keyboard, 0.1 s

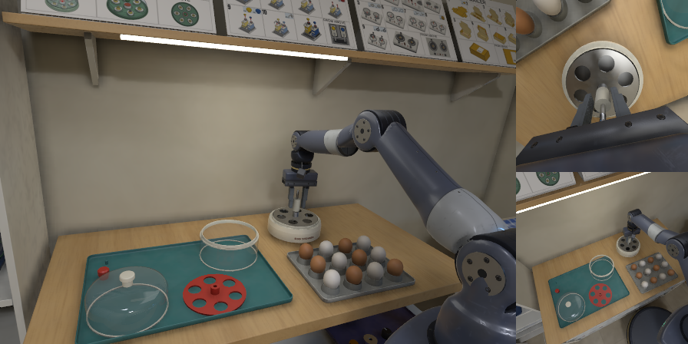R 165 431 1061, 0 100 0, -98 0 -18, 34. Base. Camera 540, 2 29 96, 100 -7 0

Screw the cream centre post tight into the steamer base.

> x34
